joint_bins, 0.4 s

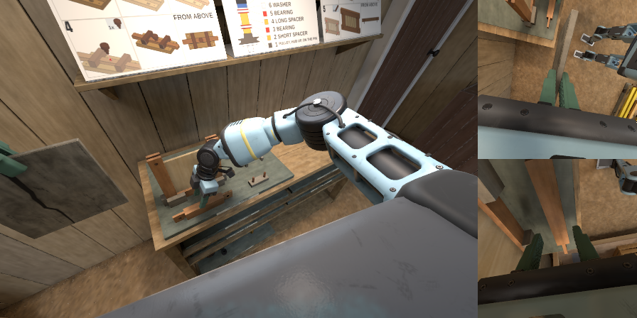R joints 98 14 -120 78 112 -45 134, 478 -13 102, -5 33 -94, -99 -16 -1, 48. L joints 110 54 -67 112 -66 103 -15, 376 222 473, 4 -24 -97, -99 -17 0, 8. Torso joints 511. Base. Head -20 45. Camera 97 -28 659, 67 -24 -71, -34 -94 0

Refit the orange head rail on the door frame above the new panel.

119 126 127 121 125 132 125 112 128 128 128 128 128 128 128 0 128 128 128 128 128 128
